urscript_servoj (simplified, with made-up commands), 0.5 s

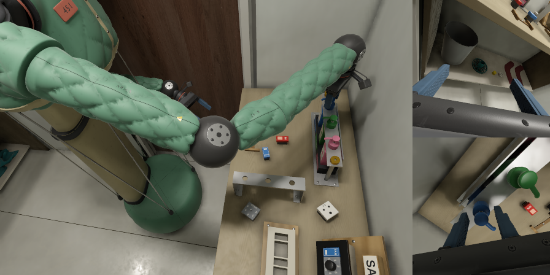R joints 62 17 -73 67 62 -87 85, 912 -23 970, 0 0 -100, -62 -79 0, 46. L joints -39 -4 1 113 63 -30 123, 397 130 756, 79 -43 -44, -31 -89 33, 110. Torso joints 919. Base. Camera 640 -683 1693, -19 57 -80, 98 8 -17
right: servoj([1.0777, 0.2893, -1.2677, 1.1647, 1.0772, -1.5134, 1.4807])
right: rq_move(148)
left: servoj([-0.6782, -0.0703, 0.0090, 1.9642, 1.1072, -0.5279, 2.1527])
left: rq_move(0)
set_torso([0.919])
set_base([0.000, 0.000, 0.0000])

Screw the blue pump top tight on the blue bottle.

right: servoj([1.0909, 0.3577, -1.2664, 1.3511, 1.0292, -1.5426, 1.5185])
